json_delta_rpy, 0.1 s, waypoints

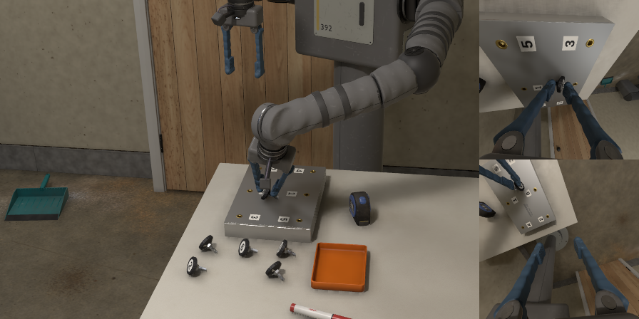R 402 -114 1093, -1 0 -100, 17 -98 0, 65. L 560 57 879, -36 -34 -87, 31 -92 23, 18. Camera 1887 979 1776, -71 -54 -45, -58 81 -5

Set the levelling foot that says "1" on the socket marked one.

{"right": {"position": {"x": 22.4, "y": 16.4, "z": -18.6}, "rotation": {"roll": -0.8, "pitch": 8.1, "yaw": -9.9}}, "left": {"position": {"x": 9.8, "y": 19.1, "z": 27.4}, "rotation": {"roll": 0.0, "pitch": 0.0, "yaw": 0.1}}}
